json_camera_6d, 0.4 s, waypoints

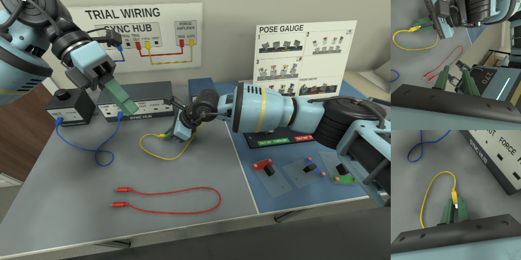R -102 21 561, -64 43 64, 11 -77 62, 11. L -145 -47 340, 55 74 38, 56 1 -83, 32. Base. Head -8 50. Camera 461, 0 -64 -77
{"right": {"position": [-0.102, 0.021, 0.561], "rotation": [-0.764, -0.466, -0.446, 0.108, -0.774, 0.624], "gripper": 0.011}, "left": {"position": [-0.145, -0.047, 0.340], "rotation": [0.622, -0.669, 0.407, 0.557, 0.012, -0.830], "gripper": 0.032}, "base": [0.000, 0.000, 0.000], "head": [-0.136, 0.880]}

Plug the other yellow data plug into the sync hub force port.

{"right": {"position": [-0.102, 0.001, 0.533], "rotation": [-0.755, -0.398, -0.521, 0.048, -0.826, 0.562], "gripper": 0.000}, "left": {"position": [-0.144, -0.041, 0.344], "rotation": [0.619, -0.699, 0.358, 0.506, 0.007, -0.863], "gripper": 0.032}, "base": [0.000, 0.000, 0.000], "head": [-0.136, 0.880]}
